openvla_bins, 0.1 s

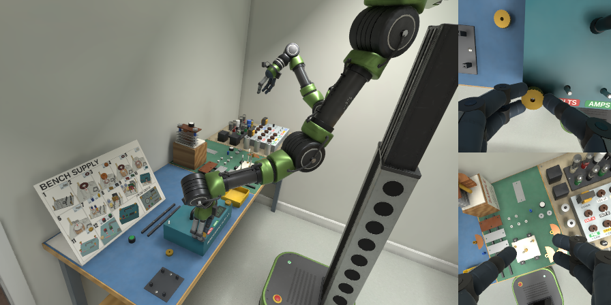R 181 -336 1366, -40 70 59, 64 -24 73, 42, tips 0 -30 145, 12 29 147, -12 29 146. L -91 281 875, -12 89 43, 44 -35 83, 17, tips 0 17 145, 12 -16 146, -12 -17 146. Base. Camera 1556, 9 -88 -46

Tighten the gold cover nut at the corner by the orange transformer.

128 128 128 128 128 128 84 128 128 128 128 128 128 128 128 128 128 128 128 123 166 147 4 128 128 128 128 128 128 128 128 128 128 128 128
